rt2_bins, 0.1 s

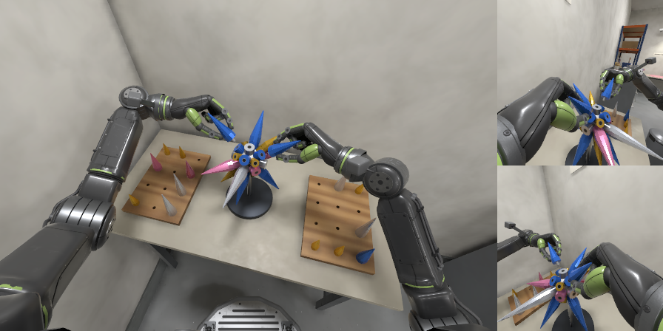R 456 -75 1023, 17 81 -57, 89 12 45, 12, tips 15 28 124, 16 64 125, 7 45 63, -10 42 56, -22 42 51. L 515 64 1023, -45 -69 -56, -54 71 -45, 10, tips 15 -31 124, 15 -67 125, 6 -45 62, -10 -42 56, -22 -42 51. Base. Head 0 52. Camera 98 0 1417, 61 0 -79, 0 -100 0

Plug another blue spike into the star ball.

0 129 132 125 130 126 126 255 128 128 128 128 128 128 128 128 128 128 128 128 128 128 128 125 128 125 128 126 128 255 128 128 128 128 128 128 128 128 128 128 128 128 128 128 128 128 128 128 128 128
